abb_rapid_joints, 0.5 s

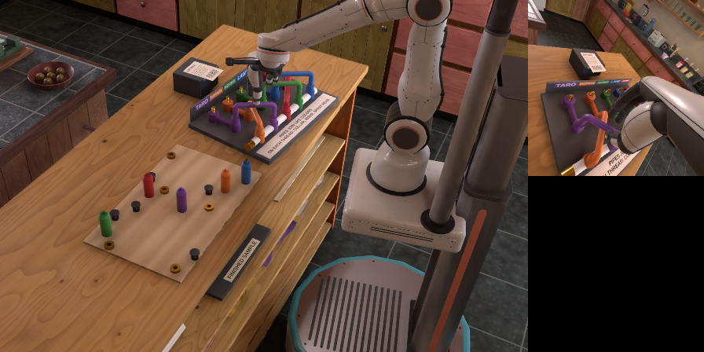R joints 2 -3 128 -67 60 85, 510 -149 147, 3 -5 -100, 32 -95 6, 25, tips 21 43 176, 33 90 178, 9 89 178, -14 57 93, -31 55 85. Torso joints 511. Base. Camera 160 1437 1234, 15 -74 -65, -97 -23 5
MoveAbsJ [2.4,-3.5,127.7,-66.8,59.7,84.9], vmax, fine, tool0;
g_MoveTo 25.0;
Set_thumb [21.3,43.2,176.5];
Set_index [33.4,89.7,178.4];
Set_middle [8.9,89.3,177.8];
Set_ring [-14.3,57.3,93.3];
Set_little [-30.6,55.3,84.8];
Set_torso [511.5];
Set_base [0.0,0.0,0.0];

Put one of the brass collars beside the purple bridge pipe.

MoveAbsJ [2.6,-3.6,127.7,-66.8,59.7,84.7], vmax, fine, tool0;
g_MoveTo 68.9;
Set_thumb [21.3,-3.2,178.0];
Set_index [28.5,136.0,180.0];
Set_middle [7.6,59.8,128.8];
Set_ring [-14.3,56.6,94.2];
Set_little [-30.4,55.1,85.1];
Set_base [-0.2,0.0,0.0];
